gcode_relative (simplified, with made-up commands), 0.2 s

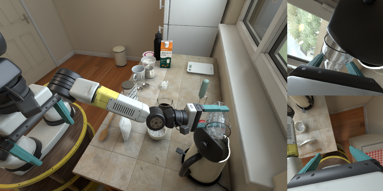R 498 -126 403, 0 0 -100, 0 -100 0, 110. L 967 176 271, 94 33 -8, -2 -18 -98, 78. Camera 798 -225 733, -25 67 -70, 95 30 -5

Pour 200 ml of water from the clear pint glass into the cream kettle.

T2 G91 G1 X-0.5 Y-1.2 Z1.8 A2.3 B-0.3 C0.0 S54.7
